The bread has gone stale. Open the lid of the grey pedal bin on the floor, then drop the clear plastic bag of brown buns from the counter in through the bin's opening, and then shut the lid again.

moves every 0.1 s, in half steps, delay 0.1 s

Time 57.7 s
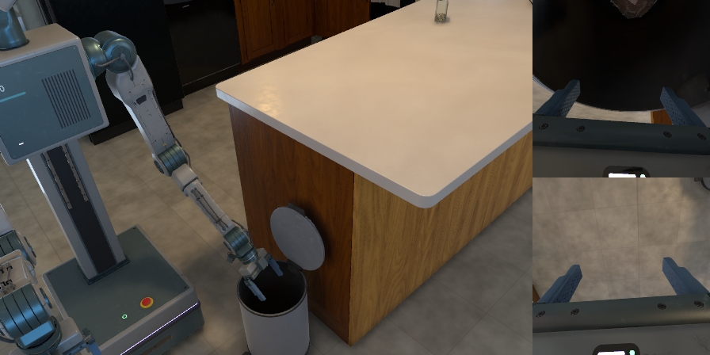C537 R387699362500600500577500563110e334677427 L476809503549582471551500586110e395713572

L477368526505500496460
L480364530509498496460
L490362536514496491460
L497362541519496490460
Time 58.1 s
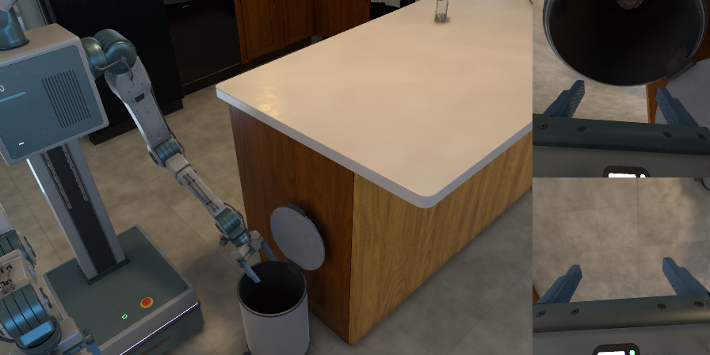C537 R387698363500600500577500563110e334677427 L473789507550582473551497586087e388712585

L503364547520494488473
L508364549523492487500
L517368554524492485500
L526372559524492483500
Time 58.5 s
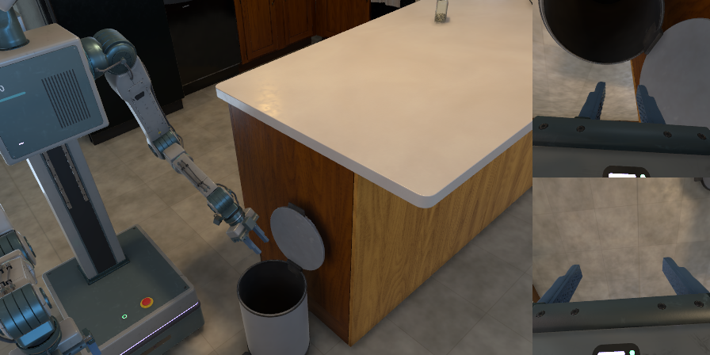C537 R387698362500600500577500563110e334677427 L472768514556581483548486586042e387710594

L544380563524492481500
L559390565522494480500
L570408561519496481500
L571424553516498482500
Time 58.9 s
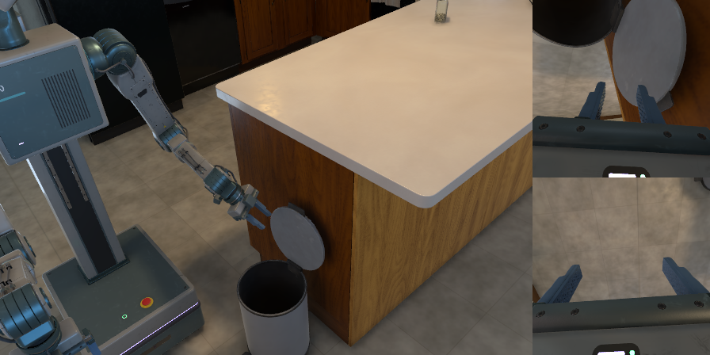C537 R387698362500600500577500563110e334677427 L478748523563577495543470585042e393707601

L560446540513500484500
L544462528510500489500
L526478516505500494500
hold
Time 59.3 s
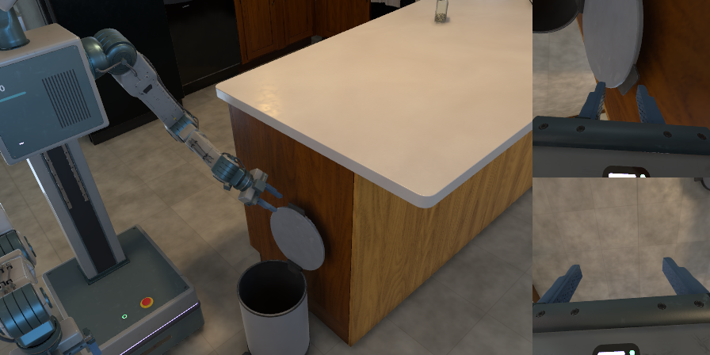C537 R387698363500600500577500563110e334677427 L488738531570572502539460583042e403702607

hold
L500496500
hold
hold
hold
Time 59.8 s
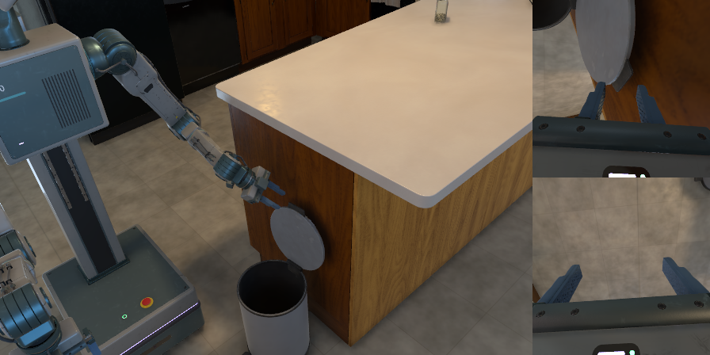C537 R387698363500600500577500563110e334677427 L490737532571571503539458582042e404701608

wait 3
L508510502
L521524502498498499500
L543546504
L558560506496496498500
L557560507
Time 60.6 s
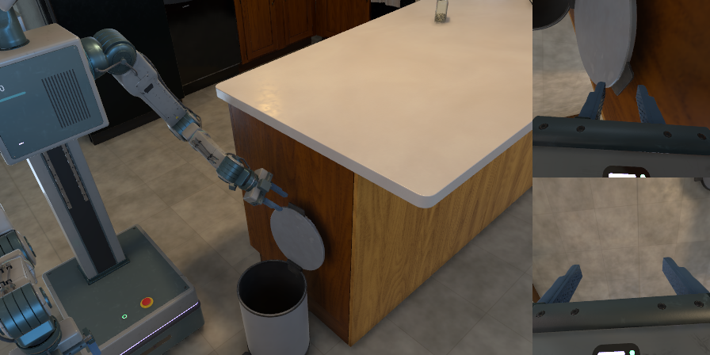C537 R387698363500600500577500563110e334677427 L493741532571571503538459583042e405702607

L546548504
L517526493500504500500
L487508477504508500500
L453496455510518498500
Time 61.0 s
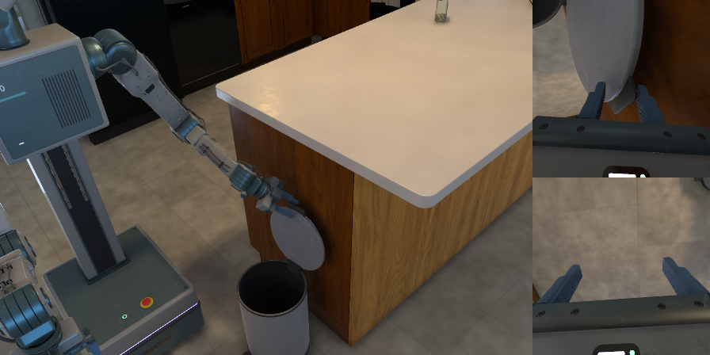C537 R388698363500600500577500563110e334677427 L501750532571570503537459584042e408702603

L429494433515524497511
L412502418518530496500
L403514409518532496521
L402530406518534496500
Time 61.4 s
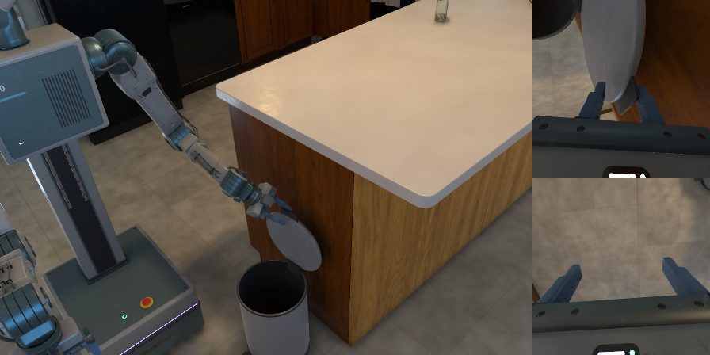C537 R387698363500600500577500563110e334677427 L492750524572570499546454576048e399707597

L406544408519534494507
L413562412522536493500
L420576415522536493500
L427590419523538494500
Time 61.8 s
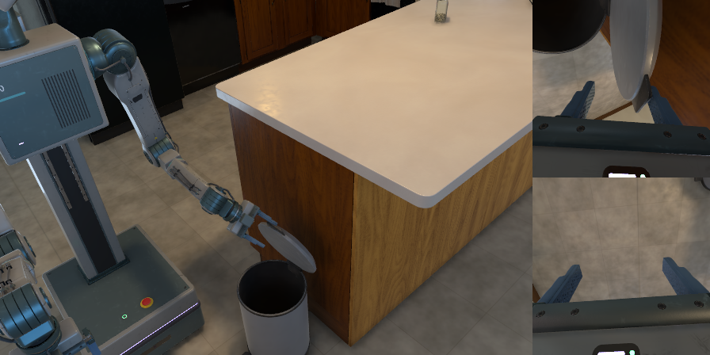C537 R387698362500600500577500563110e334677427 L478756509573568493557445561070e381713583

L432600424523538494500
L438610429526538493500
L444614435526538493500
L448608439527540492500
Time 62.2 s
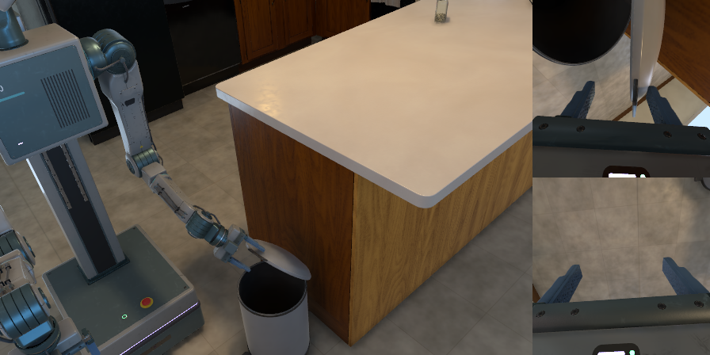C537 R387699362500600500577500563110e334677427 L466771496574566488565435539070e370715571

L449602446527540492500
L454598454528540490500
L462594460530538491500
L471590469527536492500
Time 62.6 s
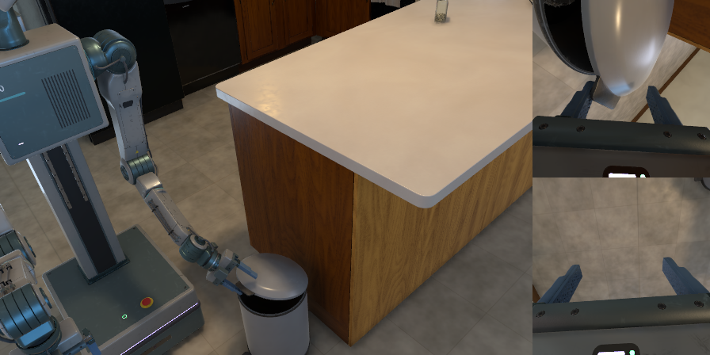C537 R387698362500600500577500563110e334677427 L459788487574565482567427514070e368715562

L481584476527532492500
L488574485523528491500
L492564489519524494500
L497548494513516496500
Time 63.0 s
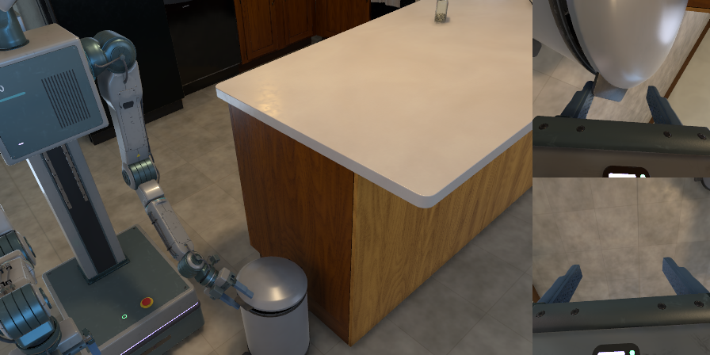C537 R387699362500600500577500563110e334677427 L455803482574564478564424490070e372714554

L497534496508510497500
L498518499
hold
hold
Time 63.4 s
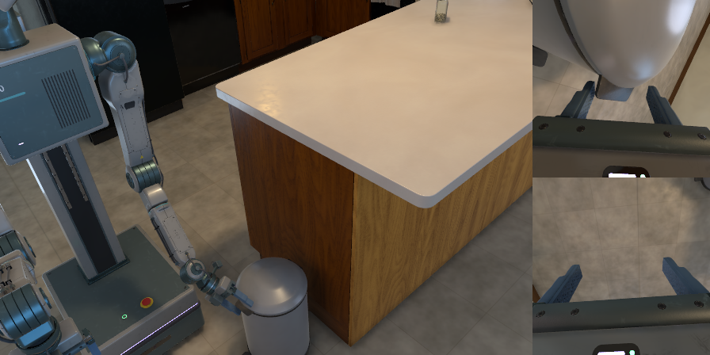C537 R387699362500600500577500563110e334677427 L455810481573564477561423481070e377714550

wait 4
L502498501
hold
hold
hold
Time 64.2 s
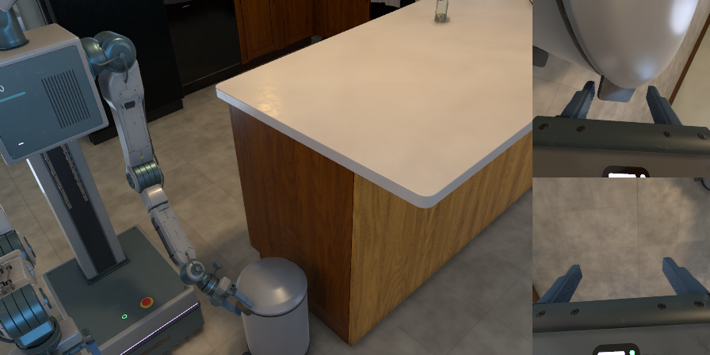C537 R387699362500600500577500563110e334677427 L455810481573564477561423481070e377714549

L488488505500500500540
L475474509
L452452518
L437428521
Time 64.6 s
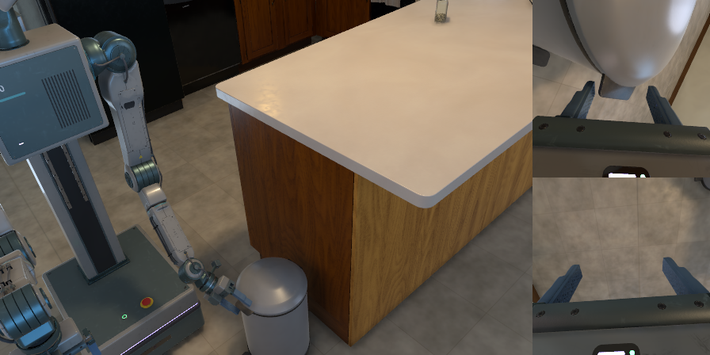C537 R387699362500600500577500563110e334677427 L453808482573564477561423481072e375714551

L428410526
L428404526
L441414521
L458434516
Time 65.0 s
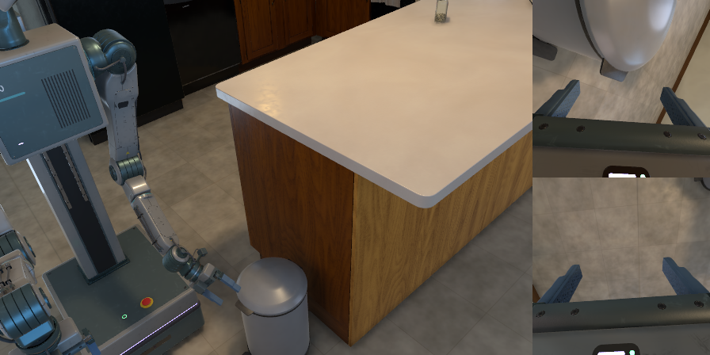C537 R387698362500600500577500563110e334677427 L441795485573564477561424481110e359713561

L477460509
hold
hold
L499496502
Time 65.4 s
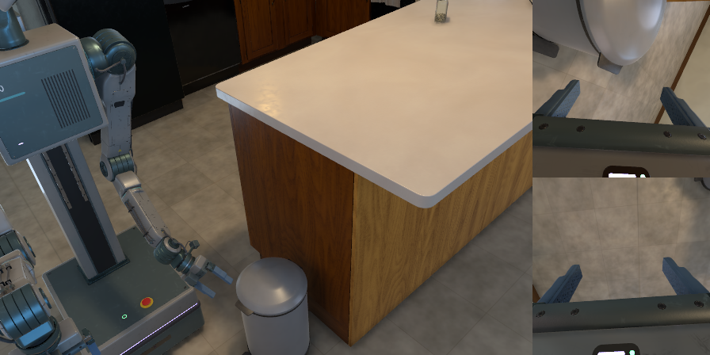C537 R387699362500600500577500563110e334677427 L437789487573564477561423481110e351712565

hold
hold
hold
hold
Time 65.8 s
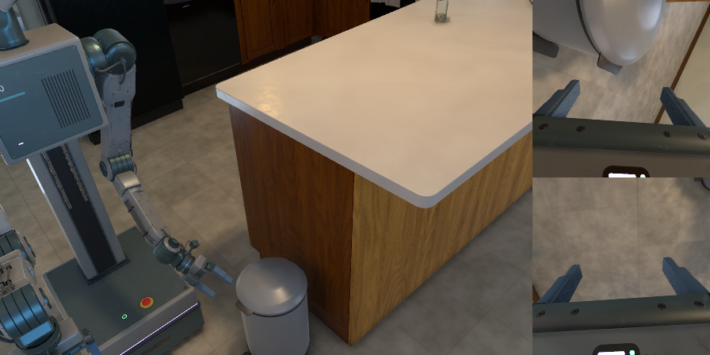C537 R387698362500600500577500563110e334677427 L437789487573564477561423481110e350712565

hold
hold
hold
hold
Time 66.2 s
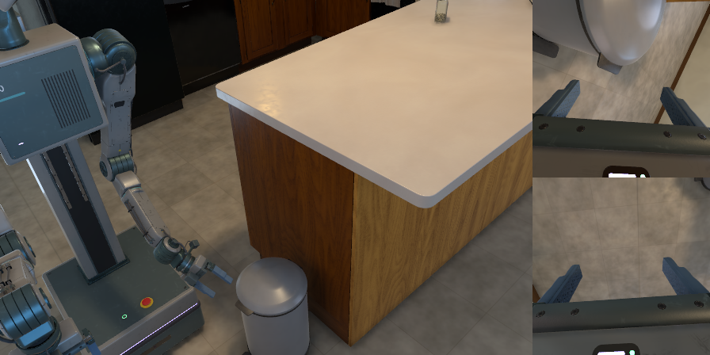C537 R387699362500600500577500563110e334677427 L437789487573564477561423481110e350712565

done
